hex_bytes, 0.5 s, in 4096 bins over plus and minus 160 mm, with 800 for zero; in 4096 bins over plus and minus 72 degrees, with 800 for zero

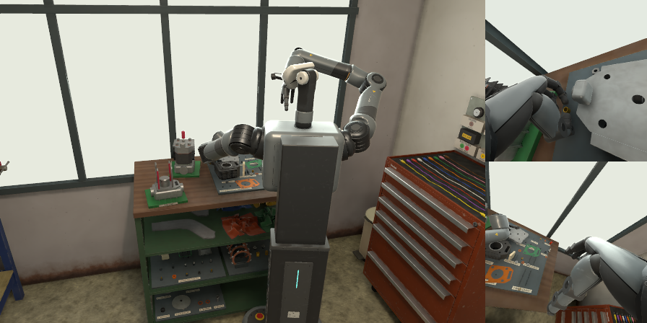R 211 491 1673, 0 100 0, 3 0 100, 96, tips 17 -13 122, 29 106 123, 6 107 125, -18 107 121. L -176 942 1951, 0 100 0, 73 0 -68, 8, tips 17 -29 108, 25 -64 109, 6 -44 74, -13 -40 66. Camera 957, 1 43 90, 100 -2 0

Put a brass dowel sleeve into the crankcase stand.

8008008008008008000008008008008008008008008008008008008007FA80D8057FC80780AFAE8007CC8008018477FD800800800800800800
